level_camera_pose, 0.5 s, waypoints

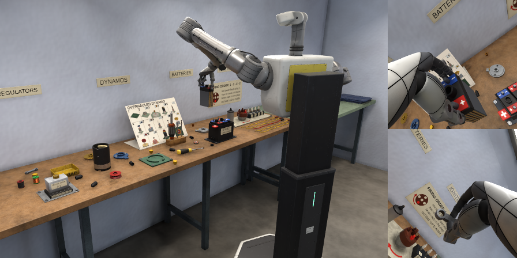R 528 446 2285, -20 63 75, -59 -69 42, 1, tips 18 38 122, 19 62 123, 7 48 68, -11 47 60. L 88 352 2009, 0 100 -1, 68 -1 -74, 78, tips 11 -4 134, 26 -98 135, 7 -98 136, -12 -47 60. Base. Camera 1538, 0 30 95, 100 -1 0
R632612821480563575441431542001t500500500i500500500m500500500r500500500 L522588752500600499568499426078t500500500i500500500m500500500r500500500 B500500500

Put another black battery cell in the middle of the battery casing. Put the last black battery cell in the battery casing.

R632612821480563575441431542000t498514495i502489494 L554611785500600500568500427064t503461496i499521499m500518497
